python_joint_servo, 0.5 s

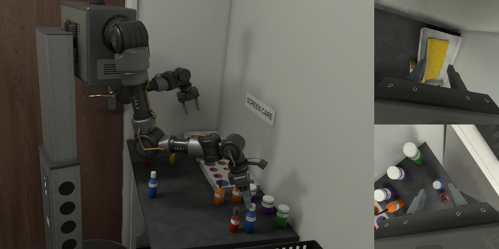R joints 8 2 51 99 3 -84 -14, 389 -591 129, 29 -24 -93, -65 -76 0, 56. L joints 25 -6 -8 86 5 -91 76, 620 153 199, 33 -10 -94, 89 -29 35, 55. Torso joints 917. Base. Camera -414 -1382 797, 51 78 -34, 85 -52 7
right.servo_j([0.134, 0.039, 0.883, 1.721, 0.048, -1.459, -0.241])
right.gripper.move(0.056)
left.servo_j([0.429, -0.112, -0.133, 1.496, 0.094, -1.586, 1.328])
left.gripper.move(0.055)
torso.move(0.917)
base.move(0.000, 0.000, 0.000)

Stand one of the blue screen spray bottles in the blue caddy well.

right.servo_j([0.132, 0.030, 0.898, 1.640, 0.040, -1.369, -0.247])
left.servo_j([0.429, -0.112, -0.133, 1.495, 0.094, -1.585, 1.328])
